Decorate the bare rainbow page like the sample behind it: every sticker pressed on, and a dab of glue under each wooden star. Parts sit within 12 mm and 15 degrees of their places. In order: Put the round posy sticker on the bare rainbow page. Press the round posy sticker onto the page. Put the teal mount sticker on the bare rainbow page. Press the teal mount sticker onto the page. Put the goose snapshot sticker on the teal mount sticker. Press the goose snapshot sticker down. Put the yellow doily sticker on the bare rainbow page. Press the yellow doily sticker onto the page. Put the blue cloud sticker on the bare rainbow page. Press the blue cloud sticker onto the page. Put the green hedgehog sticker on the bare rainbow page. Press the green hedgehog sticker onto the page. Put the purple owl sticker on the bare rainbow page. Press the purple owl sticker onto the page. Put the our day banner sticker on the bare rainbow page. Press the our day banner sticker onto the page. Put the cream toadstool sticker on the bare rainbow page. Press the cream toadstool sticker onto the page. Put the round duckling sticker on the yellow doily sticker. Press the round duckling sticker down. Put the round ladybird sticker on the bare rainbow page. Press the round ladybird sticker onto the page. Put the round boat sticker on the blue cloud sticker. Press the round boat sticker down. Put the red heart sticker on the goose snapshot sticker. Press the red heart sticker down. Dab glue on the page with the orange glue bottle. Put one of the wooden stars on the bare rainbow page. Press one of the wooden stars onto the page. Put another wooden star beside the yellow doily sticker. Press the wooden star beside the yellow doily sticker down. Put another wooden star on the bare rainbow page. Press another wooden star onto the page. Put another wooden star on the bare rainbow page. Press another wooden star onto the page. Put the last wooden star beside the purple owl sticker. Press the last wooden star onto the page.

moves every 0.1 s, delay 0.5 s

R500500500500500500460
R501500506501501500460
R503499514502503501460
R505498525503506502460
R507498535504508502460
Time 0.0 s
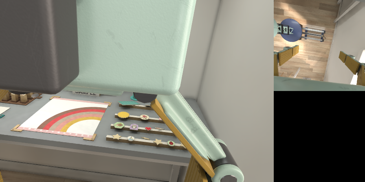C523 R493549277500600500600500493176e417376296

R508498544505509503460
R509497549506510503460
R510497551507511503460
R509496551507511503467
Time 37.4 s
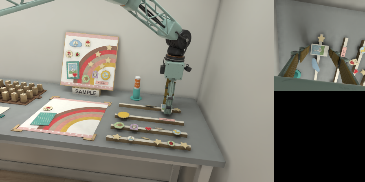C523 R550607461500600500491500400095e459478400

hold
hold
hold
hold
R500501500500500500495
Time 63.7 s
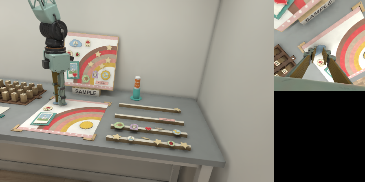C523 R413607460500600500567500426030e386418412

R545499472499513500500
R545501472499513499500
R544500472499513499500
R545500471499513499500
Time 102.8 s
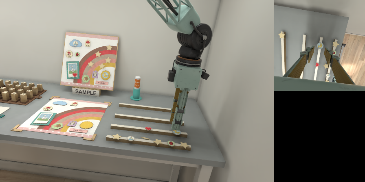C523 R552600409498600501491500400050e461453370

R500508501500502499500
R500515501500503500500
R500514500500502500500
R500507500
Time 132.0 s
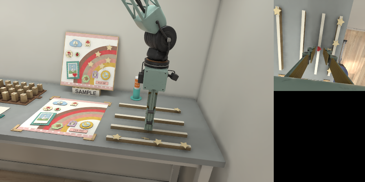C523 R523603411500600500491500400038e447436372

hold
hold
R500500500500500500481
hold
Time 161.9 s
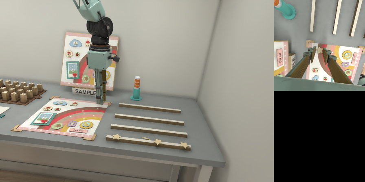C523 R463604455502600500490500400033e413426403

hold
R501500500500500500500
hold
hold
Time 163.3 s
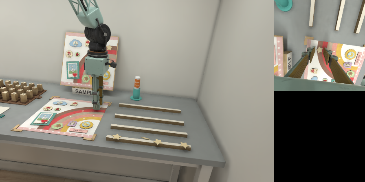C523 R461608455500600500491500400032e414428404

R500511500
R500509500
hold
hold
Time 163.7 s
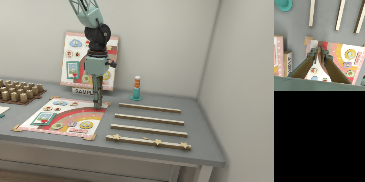C523 R461608455500600500491500400013e414428404

R500498500
R500487500
R504475495
R512469488500501500535
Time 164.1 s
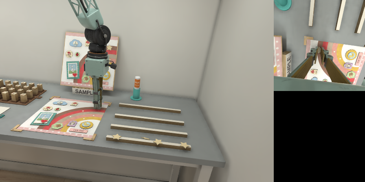C523 R461609455500600500491500400013e415429405

R524477477500502500500
R533486467500503500500
R538495462
R539498461499502500500
R539500461499503500500
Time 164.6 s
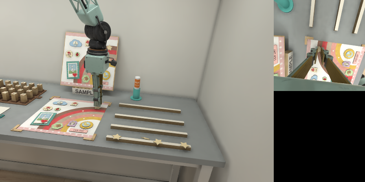C523 R463602454500600500491500400013e413424399

R539500461
R539501461499502499500
R538501461499503499500
R539501461
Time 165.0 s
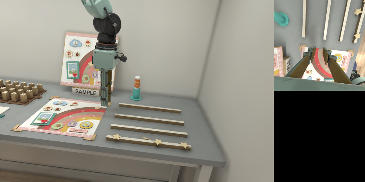C523 R478597440500600501488501401048e421422389

R539500461499502498500
R539500461499502498500
R538500461499502499500
R539501461499503499500
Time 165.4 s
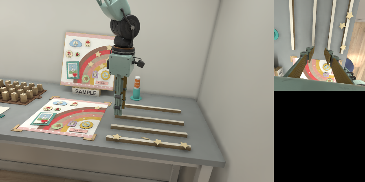C523 R495597423499600501484501401048e431425378

R538502462
R531505469499502498500
R523510477
R514512488
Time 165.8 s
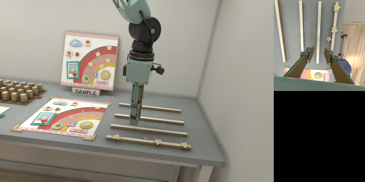C523 R513597407499600501481501402048e441428368

R506512496
R502508501
hold
hold
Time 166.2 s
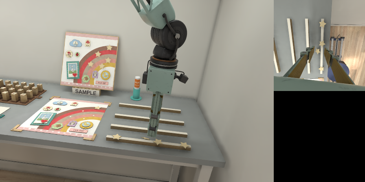C523 R528598392499600501478501403048e450433360

hold
R500508501
R501515501
R501514500
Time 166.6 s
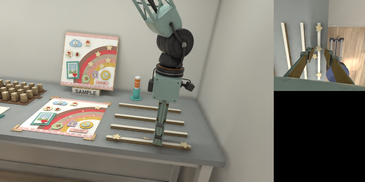C523 R531603390500600501478501403048e452436360

R500506500
hold
hold
R500500500500500500481
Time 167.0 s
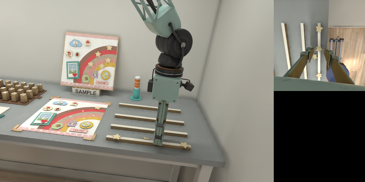C523 R531605390500600500478500403048e453437361

hold
hold
hold
hold
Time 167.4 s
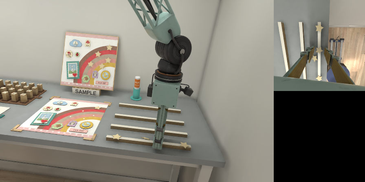C523 R531607390500600500478500403048e453438361

hold
R500500500500500500495
hold
hold
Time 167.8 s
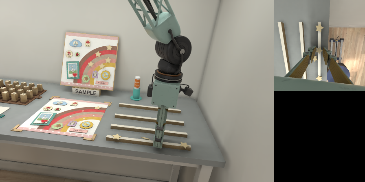C523 R531607390500600500478500403033e453438361

R500492500
R498483501500501500500
R490478504500503500500
R480481510500504501500
R467487516499505501500
R459494521499507501500
R456498523500507501500
R455499523500507501500
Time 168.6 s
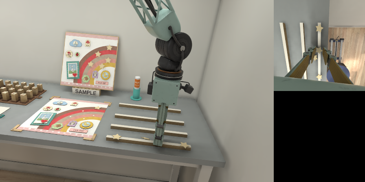C523 R530602391501600501476501403033e450434361

R455500523500507502500
R455500523500507502500
R455500523501507502500
R455500523501507502500
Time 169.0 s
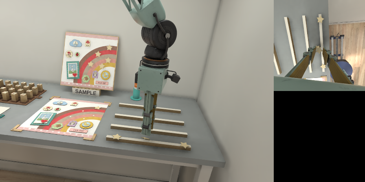C523 R515598398501600500467500405033e439426366

R455500523501507502500
R455500523500507502500
R455499523500507502500
R455501523500507502500
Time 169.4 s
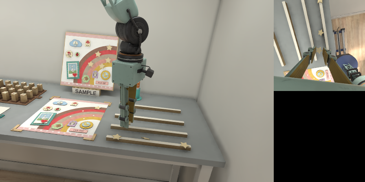C523 R495598407502600500457500410033e429419372

R456504522501507502500
R458508522501507502500
R467516517501506502500
R477523512501505502500
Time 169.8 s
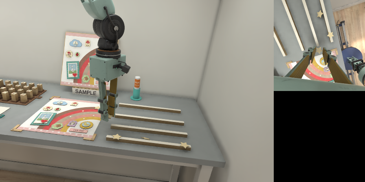C523 R475597417502600500448500415033e418415379

R488523507501504501500
R495517503501503501500
R500511500
R501506499501500501510
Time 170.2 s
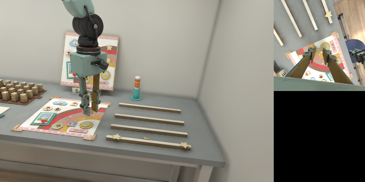C523 R456600426502600499439501421033e410414387

R500503500500500500508
hold
hold
hold
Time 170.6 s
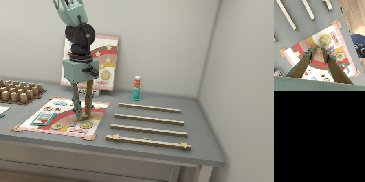C523 R451609428500600500435500424033e413419392

hold
R500497500
R500494500500500500490
R500495500500500500472
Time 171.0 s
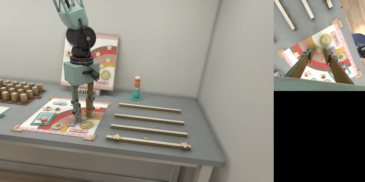C523 R451610428500600500435500424041e413419392

hold
hold
R500501500
R500506500
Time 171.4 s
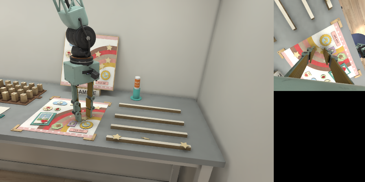C523 R451608428500600500435500424033e413418392

R500511500
R500509500
hold
hold
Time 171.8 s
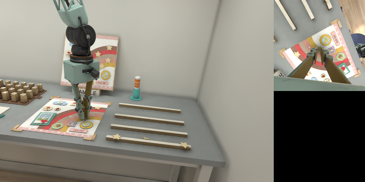C523 R451608428500600500435500424013e413418392

R500497500
R501487499500501500500
R505475497500505500500
R512471494500510500536
R526477489500515500500
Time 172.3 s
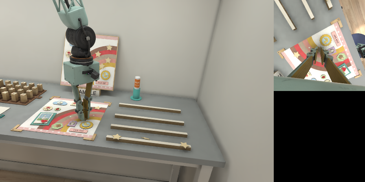C523 R451609428500600500435500424013e413419392

R538484484500518500500
R545492480500518500500
R546498479499518499500
R546501479499518498500
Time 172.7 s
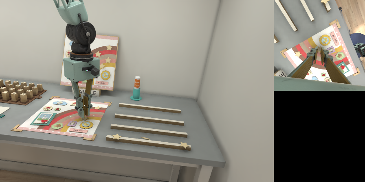C523 R453602427501600500431501428013e410414387

R546501479500519498500
R546500479500519498500
R546500480499518497500
R546500480499518497500
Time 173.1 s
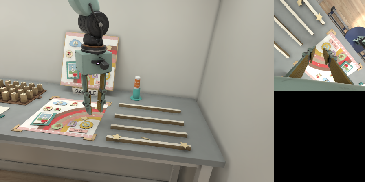C523 R469596420500600501414500448049e418415379

R546501479500518497500
R547502479500518497500
R545502480500517497500
R536508484500515498500
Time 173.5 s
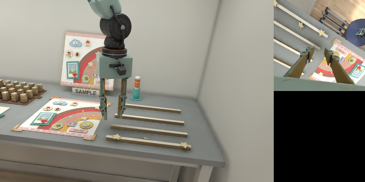C523 R490596412500600500403500475049e428419373

R526513488499512498500
R514514493499506497500
R504512496
R499507498500500498500
